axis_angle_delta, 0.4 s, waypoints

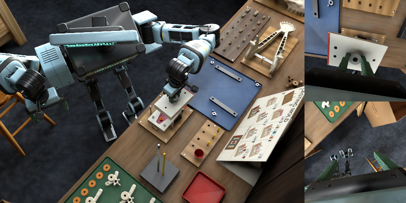R 381 -323 279, 0 0 -100, 0 -100 0, 110. L 484 184 169, -1 0 -100, 34 -94 -1, 34. Base. Camera 1021 -187 1201, -47 22 -85, 45 89 -1

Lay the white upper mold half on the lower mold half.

right position: 0.0 0.0 0.0
left position: -0.1 -3.8 -4.5; rotation: 0.00 0.00 1.00 3.5; gripper: 0.0
base: 0.0 0.0 0.0
